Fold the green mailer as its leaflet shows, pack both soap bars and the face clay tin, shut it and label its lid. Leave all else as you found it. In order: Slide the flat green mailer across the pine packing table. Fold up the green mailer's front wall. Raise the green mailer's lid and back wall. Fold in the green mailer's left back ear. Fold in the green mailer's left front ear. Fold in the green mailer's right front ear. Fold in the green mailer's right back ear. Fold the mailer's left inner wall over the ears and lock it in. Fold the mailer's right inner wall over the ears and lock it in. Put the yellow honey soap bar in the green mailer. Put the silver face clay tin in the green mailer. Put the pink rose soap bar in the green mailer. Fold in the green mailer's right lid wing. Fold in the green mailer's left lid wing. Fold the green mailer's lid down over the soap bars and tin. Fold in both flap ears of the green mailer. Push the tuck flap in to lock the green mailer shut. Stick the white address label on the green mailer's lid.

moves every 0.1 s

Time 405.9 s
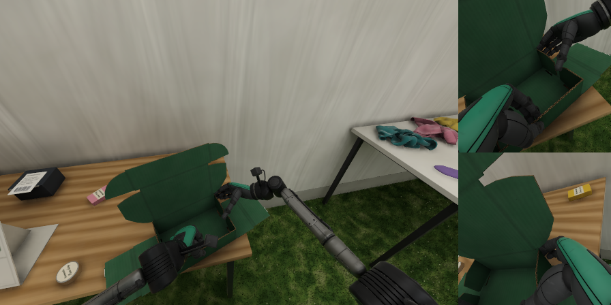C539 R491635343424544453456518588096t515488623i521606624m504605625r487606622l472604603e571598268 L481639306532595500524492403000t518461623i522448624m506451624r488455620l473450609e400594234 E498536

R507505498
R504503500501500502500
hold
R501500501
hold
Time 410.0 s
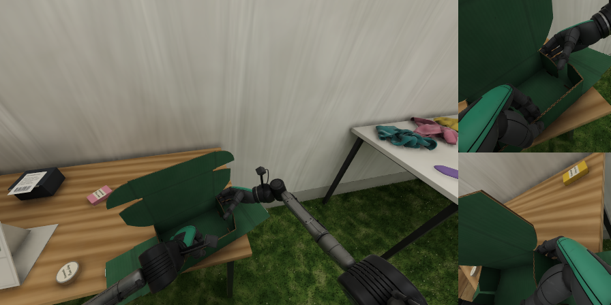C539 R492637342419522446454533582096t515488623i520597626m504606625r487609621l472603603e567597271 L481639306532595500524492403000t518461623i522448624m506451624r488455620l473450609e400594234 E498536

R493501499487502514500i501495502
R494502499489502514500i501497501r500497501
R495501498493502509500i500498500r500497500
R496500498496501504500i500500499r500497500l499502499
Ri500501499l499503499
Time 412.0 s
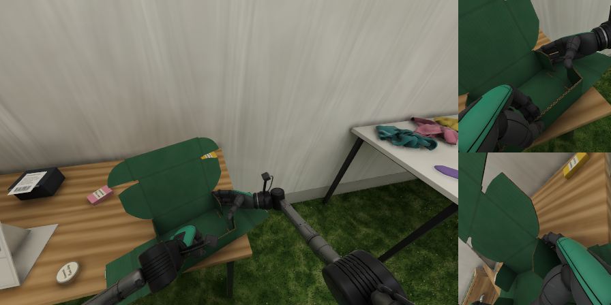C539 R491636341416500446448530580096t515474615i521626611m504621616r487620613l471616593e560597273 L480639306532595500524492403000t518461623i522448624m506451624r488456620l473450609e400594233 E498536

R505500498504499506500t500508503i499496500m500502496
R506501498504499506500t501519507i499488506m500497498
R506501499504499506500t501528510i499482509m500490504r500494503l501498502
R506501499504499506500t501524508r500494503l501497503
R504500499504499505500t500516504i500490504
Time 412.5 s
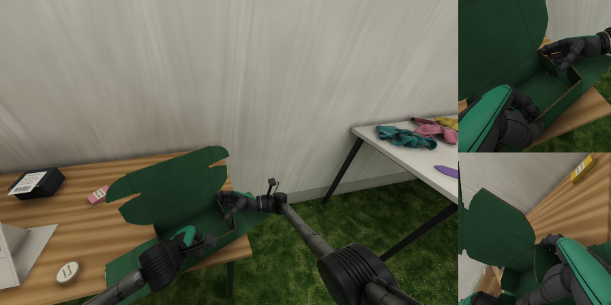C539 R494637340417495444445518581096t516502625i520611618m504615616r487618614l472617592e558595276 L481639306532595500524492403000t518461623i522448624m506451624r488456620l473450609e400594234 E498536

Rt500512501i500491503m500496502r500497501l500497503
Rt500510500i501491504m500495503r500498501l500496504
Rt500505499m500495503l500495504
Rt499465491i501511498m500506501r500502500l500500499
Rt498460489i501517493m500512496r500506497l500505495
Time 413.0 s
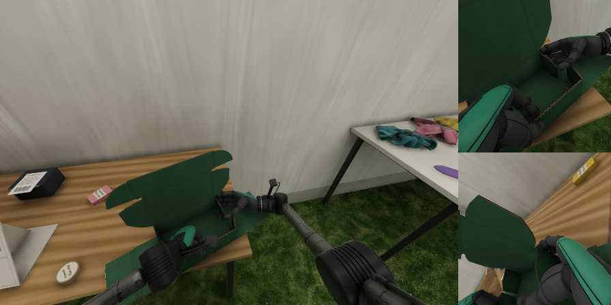C539 R494636340417495444444516581096t516494623i521612619m504615619r487618615l472613595e557594277 L480639306532595500524492403000t518461623i522448624m506451624r488456620l473450609e400594233 E498536

Ri501517492
Rt497488494i500505497m500504498l500502499
R501500501t500496497l500501500
Rt501499499
Ri500498501m500498500
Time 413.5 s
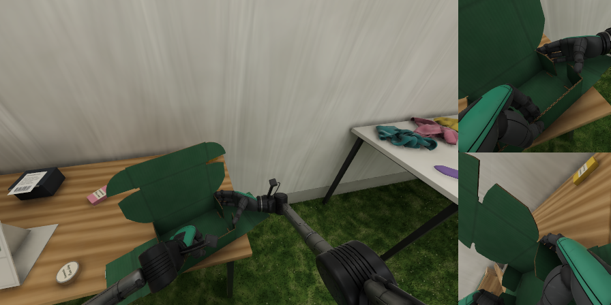C539 R494636340417495444444516581096t515473614i521622614m504622616r487622612l472617592e557594277 L481639306532595500524492403000t518461623i522448624m506451624r488456620l473450609e400594234 E498536

Ri500497501
hold
R500499501i500498501
hold
hold
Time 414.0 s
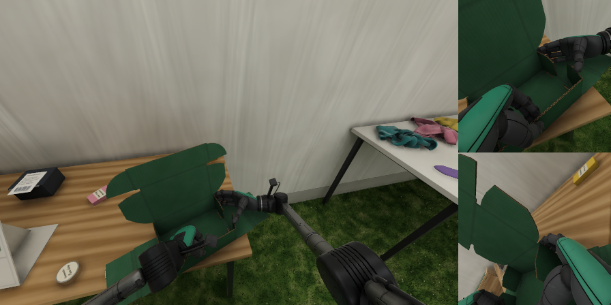C539 R494636340417495444444516581096t515473614i521620615m504621616r487622612l472617593e557594277 L480639306532595500524492403000t518461623i522448624m506451624r488456620l473450609e400594234 E498536

hold
R500501500
R499502499
R498503499
R498505500
R499506500m500500501
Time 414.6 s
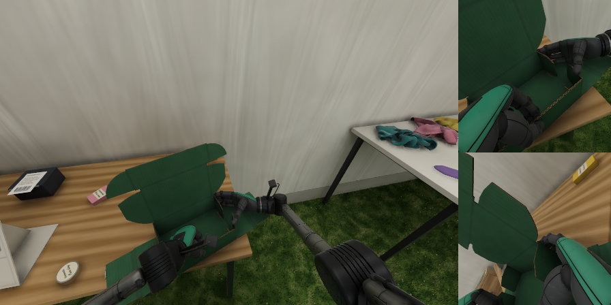C539 R493637340417495444444516581096t516473614i521620615m504621616r487622612l472617593e557594277 L480639306532595500524492403000t518461623i522448624m506451624r488456620l473450609e400594234 E498536

R500505500
R500505500
hold
R500500501t496500499i499500500m500500499l499502499
Rl499502498
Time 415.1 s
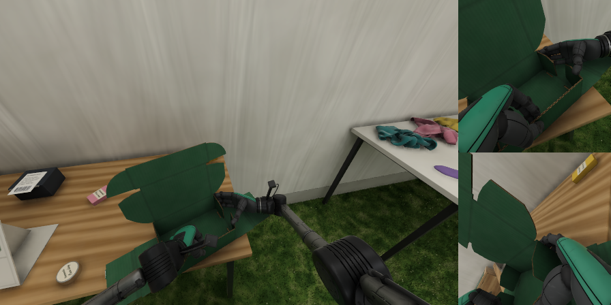C539 R493638340417496444444517581096t518475615i521620615m504621616r487622612l472617592e556592279 L480639306532595500524492403000t518461623i522448624m506451624r488456620l473450609e400594234 E498536

Rt495499499
Rt495496498
Rt495496498
Ri501500500
Rt495499499
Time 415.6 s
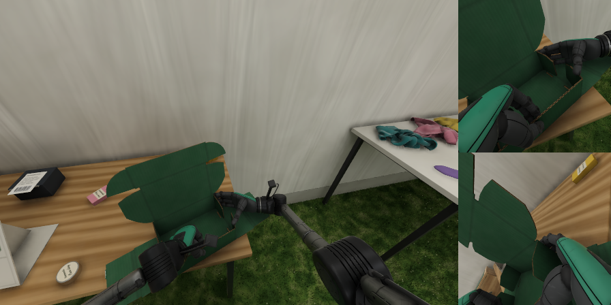C539 R493638340417495444444517581096t516472613i521621614m504621616r487622612l472618591e556593279 L480639306532595500524492403000t518461623i522448624m506451624r488456620l473450609e400594234 E498536

R501503500
Rt495500500i500499501
R501504499t497501501r500497502l500498502
Rt499505503i500497502m500499501r500494504l500495504
R501504499t498508504i500496502m500498501
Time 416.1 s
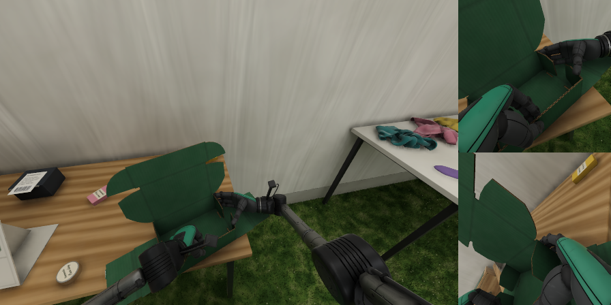C539 R493638340417496444444516581096t518473615i521620615m504621616r487619614l473615594e555592279 L480639306532595500524492403000t518461623i522448624m506451624r488456620l473450609e400594234 E498536

Rt497505502m500499500r500499500
Rm500499500r500499500l499499502
Rt496501500
Rt496500500i500499500m500500501r500501500
R500502499l499498502
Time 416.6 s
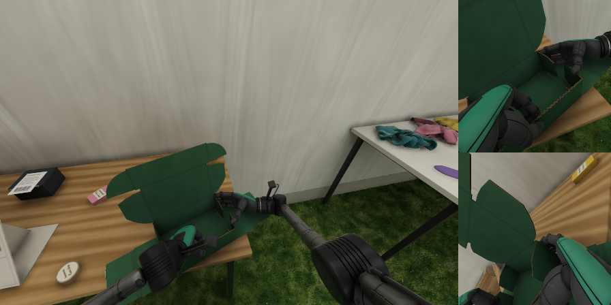C539 R493639340417496444444516582096t519475615i522618616m504620617r488620614l473613596e555592280 L480639306532595500524492403000t518461623i522448624m506451624r488456620l473450609e400594234 E498536

R500502498i499499501
R500501498500500501500t496500500r500499500
R500500497
R499500497i500499501
R499500497501500502500r500501500
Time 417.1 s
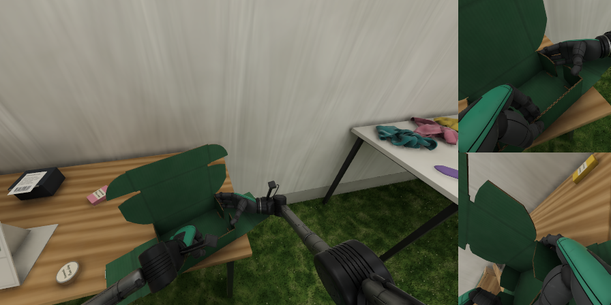C539 R493638339417496444444516582096t519476616i521619616m504620617r487620613l472611597e556594277 L480639306532595500524492403000t518461623i522448624m506451624r488456620l473450609e400594234 E498536

R499500498
hold
Rt496499499r500499500
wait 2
R499502499
R499504499
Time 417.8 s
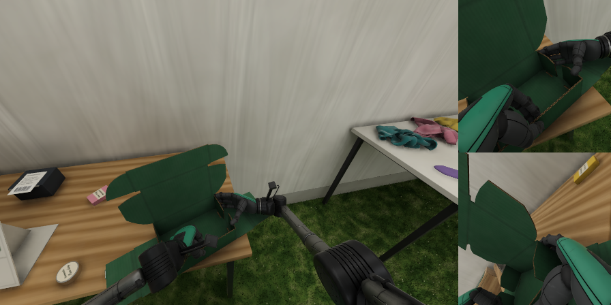C539 R493638339417495444444514582096t519476615i521620616m504620617r487620613l472611597e556594277 L480639306532595500524492403000t518461623i522448624m506451624r488456620l473450609e400594234 E498536

R500505498r500501500
R500505498
Rt495499500
R500505498r500499500
hold
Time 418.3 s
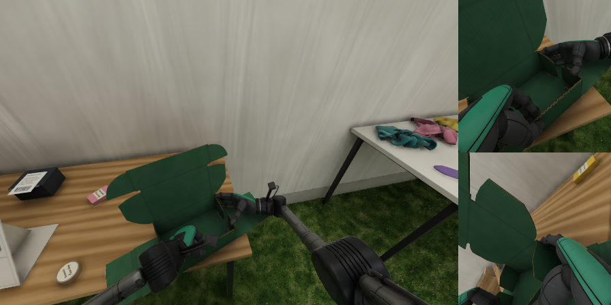C539 R493639340417496445445514582096t522475615i522619616m504620617r487621613l473611597e555592279 L480639306532595500524492403000t518461623i522448624m506451624r488456620l473450609e400594234 E498536

hold
hold
R501504497500499502500r500501500
hold
R502504496501499503500 L500511499
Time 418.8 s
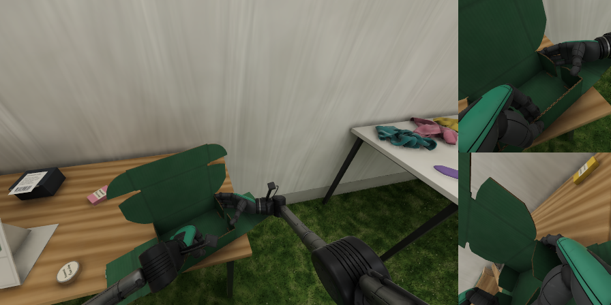C539 R493639340417497445445514582096t523474615i522619616m504620617r487621613l473611598e555593279 L480639306532595500524492403000t518461623i522448624m506451624r488456620l473450609e400594234 E498536

R502504496502499504500r500499500
R502504496
R502504496501499503500
R502504495r500501500
hold
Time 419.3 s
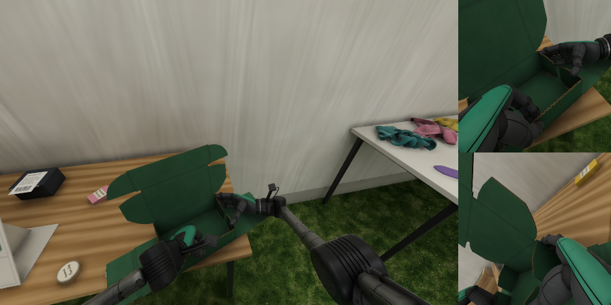C539 R493639340417498445445511583096t526475615i521620616m504620617r487621613l473611598e555592280 L481639306532595500524492403000t518461623i522448624m506451624r488456620l473450609e400594234 E498536

hold
Rr500499500 L500505501499500500500t501475489i498514494m499506497r500501500
L499508499498500501500t500491497i499505498m500502499
L499509499t500501500i501500500m501500500r500500499l500499500
Lt500501500i501499500m500498500r500499500l500498500
L500506500t499502500i500499500m500498500r500498500l500497500
L501501501t499502500i500498500m500498500r500497500l500497500
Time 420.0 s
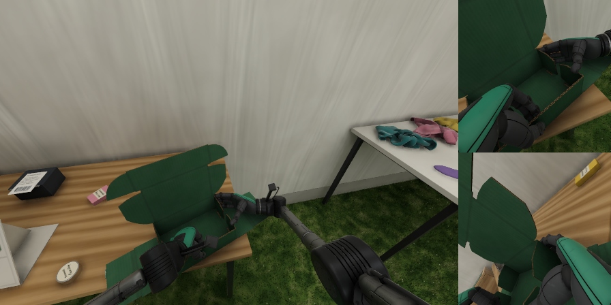C539 R493639340417498445445511583096t526475615i521619616m504620617r487620613l473611597e555592279 L480641306531595499524491403001t518463623i522445625m505449624r488454620l473448609e400595234 E498536

Ri500499500r500501500 L500495501t499506500i500495499m501492500r499492500l500494500
L499487500t498510501i500489500m500485501r499483501l500489500
L497477500t498507501i500488500m499486501r500487501l500489500
L496472500t498504501i499493501m498492501r501490501
Rr500499500 L497481501i499499500r501493501l500493500
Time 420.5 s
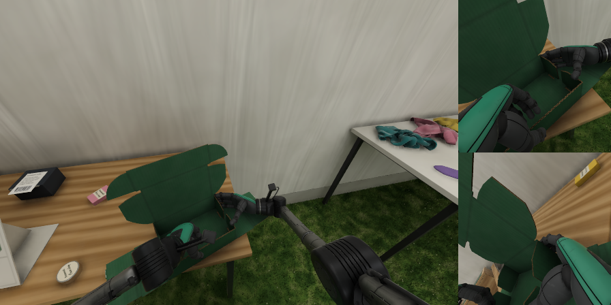C539 R493639340416498445445511583096t526475615i521619616m504620617r487621613l473611597e555592279 L479632305531595499524491403025t516472624i522432625m505433625r487438621l473435609e399593235 E498536

L500493502t499501500i499501500m499500500
Lr500497500
Rr500501500
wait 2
Rr500499500 L500501503
L500502504
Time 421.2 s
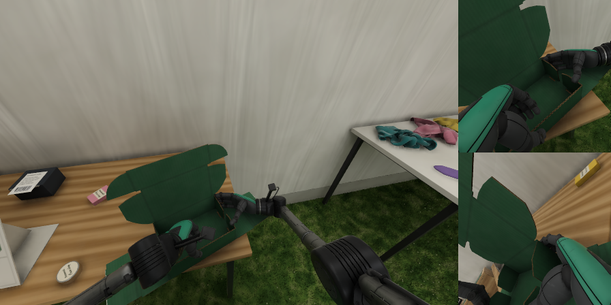C539 R493639340416498445445511583096t526475615i521619616m504620617r487621613l473611597e555592279 L479630305531595499524491403025t515473624i521433625m504433625r488433621l473431609e399593235 E498536

hold
Rr500501500
hold
hold
Rr500499500 L492499502504500501500t500496500i500504500m500505500r500505500l500505500
L483498501509500503500
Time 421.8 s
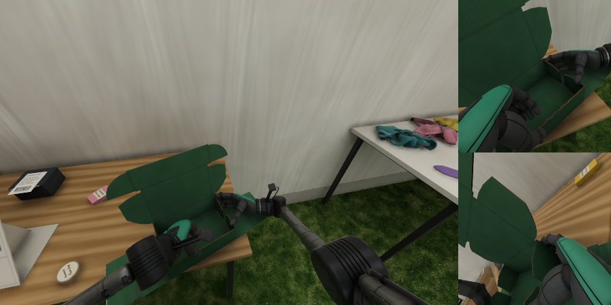C539 R493639340417498445445511583096t526475615i521619616m504620617r487620613l473611597e555592279 L477630305530595503524495403021t515471624i521435625m504435625r488435622l473433609e398592234 E498536

L475497500513501505500t500496500i500504500m500505500r500505500l500505500
Rr500501500 L470497500516501507500t500497500i500504500m500505500r500505500l500505500e473473483
L469496501517501507500t500497500i500504500m500505500r500505500l500505500
L469496500517501507500t500497500i500504500m500505500r500505500l500505500
Rr500499500 L469497500517501507500t500497500i500504500m500505500r500505500l500505500
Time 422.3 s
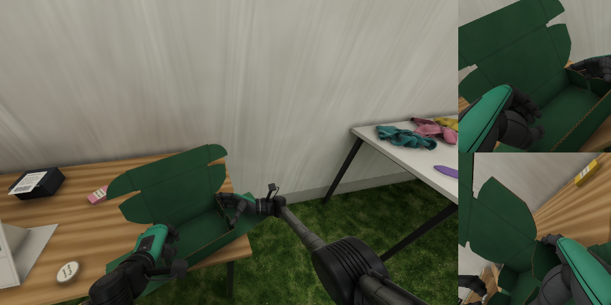C539 R493639340417498445445511583096t526475615i521619616m504620617r487621613l473611597e555593279 L461627306519593530522526406009t515466624i521441625m504443625r488443622l473441609e385579226 E498536

L469497500517502507500t500497500i500504500m500505500r500505500l500505500
L468497501518502507500t500497500i500505500m500505500r500505500l500505500
Rr500501500 L468497500518501507500t500496500i500505500m500504500r500504500
L469498500517501507500t499496500i500505500
L469498501517501507500t499496500
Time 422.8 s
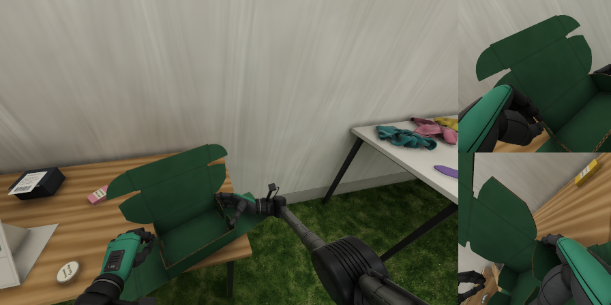C539 R493639340417498445445511583096t526475615i521619616m504620617r487621613l473611597e555593279 L444625306509581558514557419000t515461624i521448626m504449626r488449622l473447609e377563221 E498536

Rr500499500 L469498500517501507500t500496501
L472500497517501506500t500499500
L481506487515501505500t501490496i499507497m500503498
Rr500501500 L491513475512501505500t502480491i499512495m501505497
L501520463509501504500t504473487i498516493m501507496
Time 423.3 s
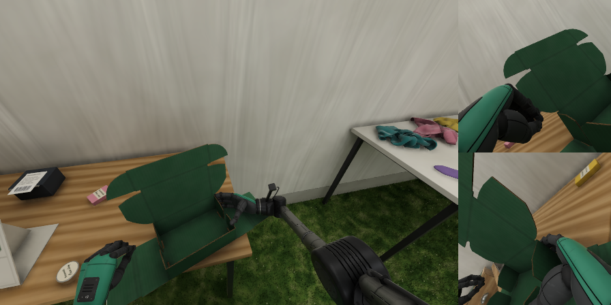C539 R493639340417498445445511583096t526475615i521619616m504620617r487621613l473611597e555593279 L434627298504563577506577437000t514456623i522449625m504451625r488449622l473447609e376559219 E498536

L507525457507500503500t503483493i499511496m500504498
Rr500499500 L509527454507500502500t501494497i497505498m500502499
L510527453507501503500t500503500i497500500m499500500
L510527453506501503500
Rr500501500 L509526455506500502500i500501499
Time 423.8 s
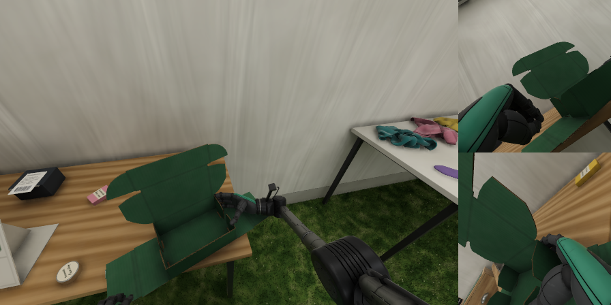C539 R493639339417498445445511583096t526475615i521619616m504620617r487620613l473611597e555592279 L438641273501553585502585447000t514457623i522450626m503450625r488449622l473447609e384571207 E498536

L508522462505500502500
L506517470504501502500m501500500
Rr500499500 L504510484
hold
L500501502500500500500
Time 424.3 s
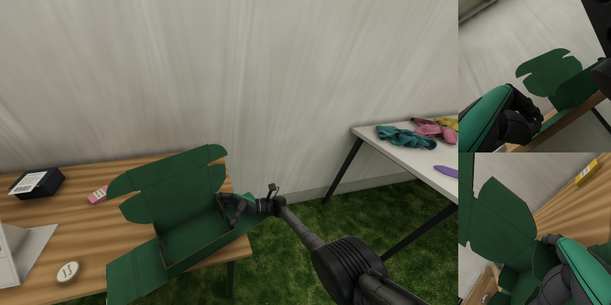C539 R493639339417498445445511583096t526475615i521619616m504620617r487620613l473611597e555592279 L440646263501548588500588452000t514457622i522449625m504450625r488449622l473447609e390577201 E498536

Rr500501500 Lm500501500
hold
Li500501500
Rr500499500
hold
L499499501
Rr500501500
hold
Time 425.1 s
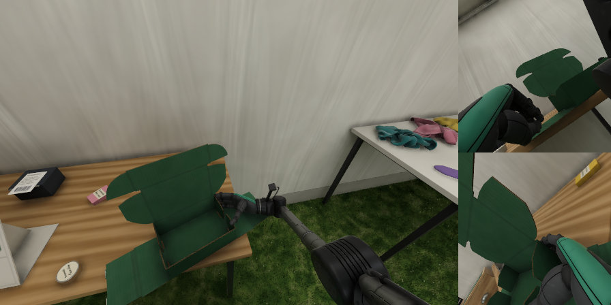C539 R493639339417498445445511583096t526475615i521619616m504620617r487621613l473611597e555592279 L440646263501548588500588452000t514457623i522449625m504450625r488449622l473447609e390577201 E498536

hold
R501504494r500499500 L500501500 B501500499
R498504492500498503500 L499501497500499500500 B502500497
R495504490500497503500 L497500493500498500500 B505499493
R491504487499496503500r500501500 L496500489499497500500 B508498489
R487504484499496503500 L495500485499497500500 B510498485
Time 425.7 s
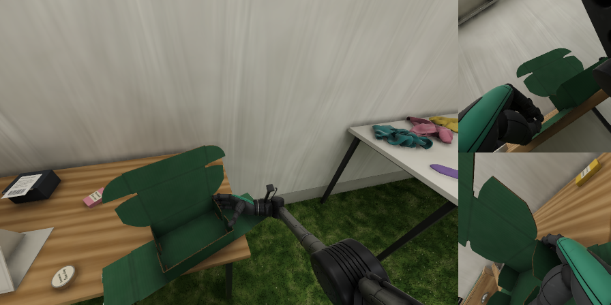C539 R491639337418498443443511581096t526476615i521620616m504620617r487620613l473611597e555594278 L439646259499548588501588452000t514457623i522449625m504450625r488449622l473447609e391577200 E498536

R485504482500496503500 L495500483500497500500 B512498482
R484504480500495503500r500499500 L494500479500496500500 B513497480
R482504479499494503500 L494500477500496500500 B515497479
R482504479499495503500 L495500476500496500500i499502500 B515497478
R482504478499495503500r500501500 L495500476500495500500 B515497478
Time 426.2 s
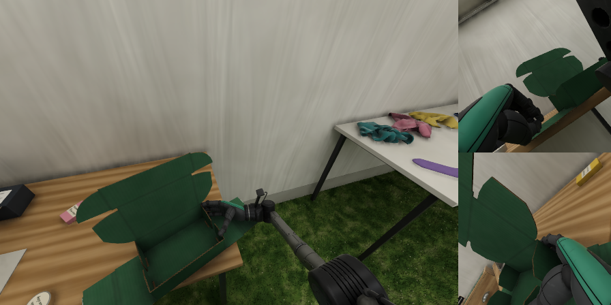C539 R482639328423498437437510577096t526476615i521620616m504620617r488620613l473611597e552598271 L435646247493548587504588452000t514457623i522449626m504450625r488449622l473447609e392576196 E498536

R483505479499495502500 L495500477500495500500 B514496479
R485505480500496502500 L496500478500496500500 B514497480
R487505481500496503500 L497500480500497500500 B512497482
R490505484499497502500 L497500484500497500500 B510498485
R492505487499497502500 L498500487500497500500 B508498488
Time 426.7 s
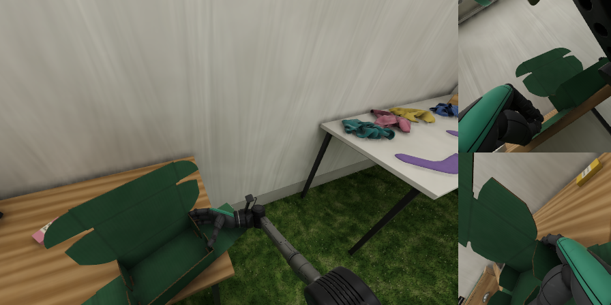C539 R473639320427498432432510572096t526476615i521620616m504620617r487621613l472611597e550601266 L433646236487548587508588453000t514458623i522449626m504450625r488449622l473447609e395576191 E498536

R496505490 L499500491 B506499492
R499505493 L499500495 B503499496
R501505496 L500500499
hold
hold
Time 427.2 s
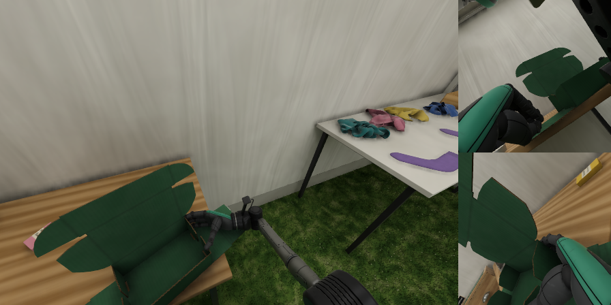C539 R472639318428497430430510571096t526476615i521620616m504620617r487621613l473611597e549601266 L433646234486548587508588453000t514458623i522449626m504450625r488449622l473447609e396576190 E498536

hold
R500500501500500500500 E503502
E521513
Rr500499500 E551532
E585552
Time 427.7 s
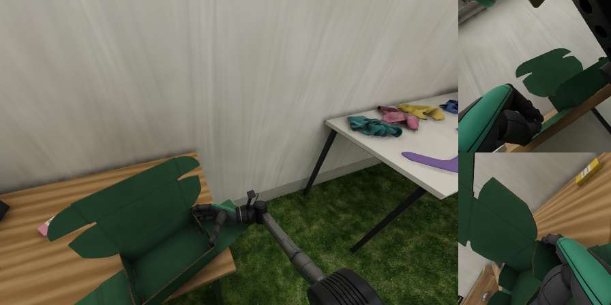C542 R478638320424498435436511576096t524475615i521619616m504620617r487621613l472611597e552600262 L433645239492548587505588452000t514458623i522449626m504450625r488449622l473447609e393575198 E502539

E609567
E615570
E600561
Rr500501500 E567541
hold
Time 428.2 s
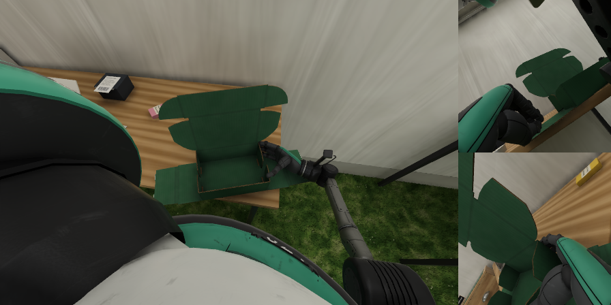C560 R528632323402498483482511598096t524475615i521619616m504620617r487620613l472611597e562594236 L448639275537548580480588456000t514458623i522449626m504450625r488449622l473447609e393569260 E532557

hold
Rr500499500
Lt500499500
hold
Rr500501500
L500500500
L500507501i500501499
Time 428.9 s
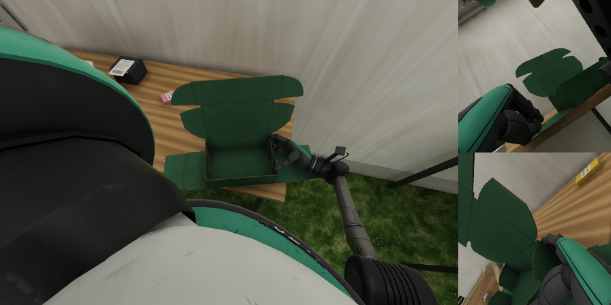C561 R532631322401498487487511599096t524475615i521619616m504620617r487621613l472611597e563593234 L450639278541548578478588457000t514458623i522449626m504450625r488449622l473447609e394569266 E535559

Rr500499500 L500517503501501500500
L499526507
L498531512
Rr500501500 L498524520
L498511527
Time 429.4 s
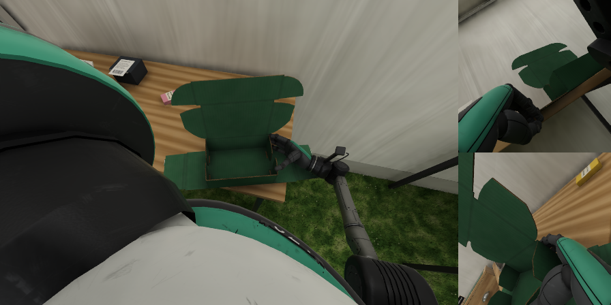C561 R532631322401498487487511599096t524475615i521619616m504620617r487620613l472611597e563593234 L449651284542547578478588459000t514458623i522449625m504450625r488449622l473447609e400576264 E535559

L498500529
Rr500499500 L498494527
L499485519
L500476511500501500500
L501469506499505501500t501501500i500501500m500499500r500498500l500499500
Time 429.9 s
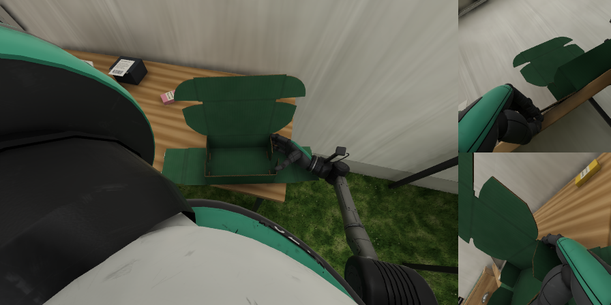C561 R532631323401498488488511599096t524475615i521620615m504620617r488620613l472612597e563593234 L449646295542547577478588458000t514458623i522449625m504450625r488451621l473447609e395570272 E535559

Rr500501500 L501466504497509502500t500503500i500498500m500497500r500496500l500498500
L503465504496513503500t500510501i501490501m500492500r499491501l500494500
L505467505496516503500t500511501i501488501m500492499r500491501l499488501
L507470507496518503500i499491500m500491500r500493500l499490500
L507473507495518504500t501501501i499499500m500497501r500494500l500497500
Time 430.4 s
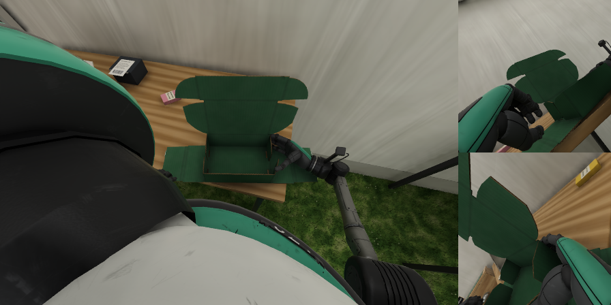C561 R532631322401498488488511599096t523474615i521619616m504620617r487621613l472612597e563594233 L451629297556555562463583459013t514468624i523438626m504441624r488442621l472436610e391551291 E535559

Rr500499500 L509477509496518504500t501504501i499496500m500493501r500492500l500496499
L511480511496517504500t501507500i499493499m500492500r500490501l500493500
L513482512497517505500
L514483513497517505500t500499500i499501500m500501500r500501500l500501500
Rr500501500 L516486515497518505500t500503500i500498500m500497500r500497500l500497500
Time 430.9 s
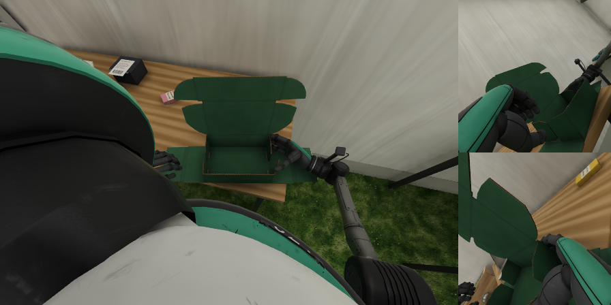C561 R532631322401498488488511599096t523474615i521619616m504620617r487620613l472612597e563593234 L458619301566565538444576468026t515474624i521432625m504433625r488432622l472430609e398532310 E535559

L518489517497518505500t500502500m500498500r500498500l500498500
L519492517498517505500t500508500i500492500m500492500r500492500l500492500
Rr500499500 L519494516498516506500t500512500i500488500m500488500r500488500l500490500
L519497513498514507500t500512500i500489500m500488500r500489500
L518500509498511509500m500493500l500493500
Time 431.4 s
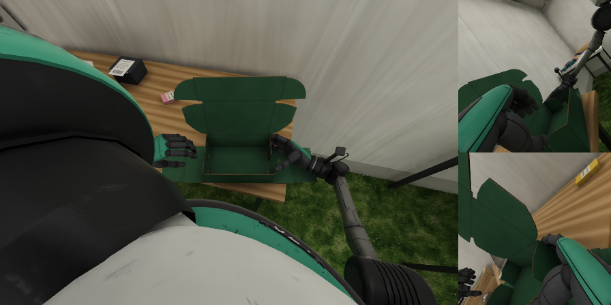C561 R532631322401498488488511599096t523474615i521619616m504620617r487620613l472612597e563593233 L467615308566573515428568484049t515485624i521421625m504421625r488420622l472420609e409517320 E535559

Rr500501500 L520505506498509510500t500503500
L523509505498507510500
L526518504499505509500
Rr500499500 L527526503499502506500
L518521502500500503500
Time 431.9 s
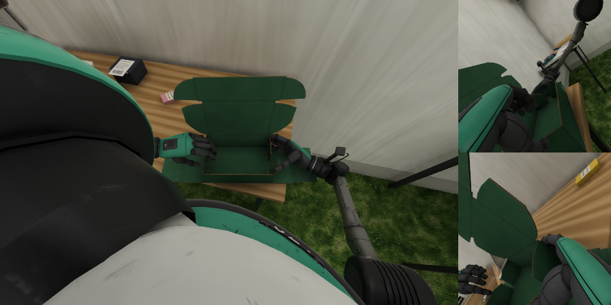C561 R532631322401498488487511599096t523474615i521619616m504620617r487621613l472612597e562593234 L480623310555583505417555491054t515488624i521419625m504418625r488418622l472416609e409518321 E535559

L506509501
Rr500501500 L501501500
hold
hold
Rr500499500 Lt501499500
hold
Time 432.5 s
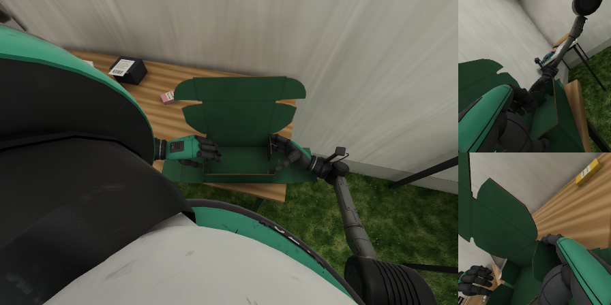C561 R532631322401498488487511599096t523474615i521619616m504620617r487621613l472612597e563593234 L481625311554584506417555491055t515489624i521419625m504418625r488418622l472416609e407521320 E535559

L500500499
Rr500501500
hold
hold
Rr500499500 L499500500499501504500i500504500m500504500r500504500l500503500e508492506
L499501500499502508500i500510500m500510500r500510500l500509500
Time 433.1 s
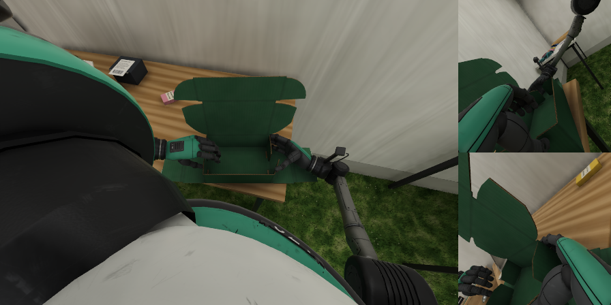C561 R532631322401498488487511599096t523474615i521619616m504620617r487620613l472612597e563593234 L481626310551586505415552492052t515488624i521421625m504421625r488420622l473418610e409520321 E535559

L499501501499502511500i500512500m500512500r500512500l500511500
Rr500501500 L498501502499502511500t500498500i500502500m500501500r500505500l500506500
L497501501499502512500t500486499i500503499m500500499r500503500l500504500
L497502501500503512500t500498500i500502500m500503500r500502500
Rr500499500 L498501501500503512500t500496500i500504500r500504500l500504500
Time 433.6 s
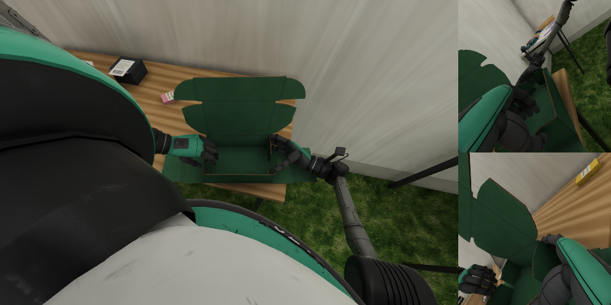C561 R532631322401498488487511599096t523474615i521619616m504620617r487621613l472611597e563593234 L479627311532595502406532496037t515481624i521430625m504429625r488430622l473428610e415512324 E535559

L498501501499502511500t500496500i500503500m500504500r500505500l500505500
L499502501499502510500t500495500i500504500m500505500r500505500l500505500
L499503500499502508500t500495500i500504500m500505500r500505500l500505500
Rr500501500 L499504500500501507500t500496500i500504500m500505500r500505500l500506500
L500504499500500505500t500496500i500504500m500505500r500505500l500506500
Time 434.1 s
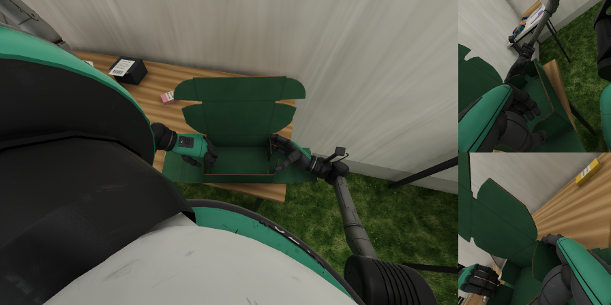C561 R532631322401498488487511599096t523474615i521619616m504620617r487621613l472611597e563593234 L478629311517599500401517498024t515475624i521436625m504437625r488438622l472437610e418508324 E535559

L501504499500500504500t500495500i500504500m500505500r500505500l500506500
Rr500499500 L501504499500500504500t499495500i500504500m500505500r500505500l500506500
L500504499500500505500t499495500i500504500m500505500r500505500l500506500
L500504498500500505500t500495500i500504500m500505500r500505500l500506500
Rr500501500 L500504498500500504500t500495500i500504500m500505500r500505500
